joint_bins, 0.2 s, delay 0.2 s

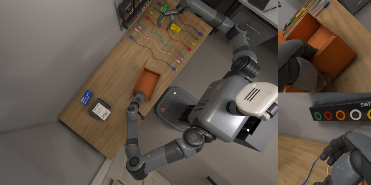R joints 18 56 -11 78 113 -64 -7, 582 -317 971, -20 76 -62, 97 25 0, 45, tips 16 16 123, 26 78 124, 6 78 124, -15 78 121. L joints 63 79 -114 108 -18 16 59, 419 192 852, 12 -3 -99, -10 99 -4, 6, tips 17 -46 122, 26 -70 124, 6 -68 124, -14 -66 121. Torso joints 740. Base. Camera 394 238 2068, 5 -7 -100, -81 -59 0

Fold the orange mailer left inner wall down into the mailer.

128 128 128 127 128 128 128 123 128 128 128 128 128 128 128 128 128 128 128 128 131 123 128 122 129 131 130 0 131 114 119 127 137 125 128 133 127 128 130 127 128 128 128 128
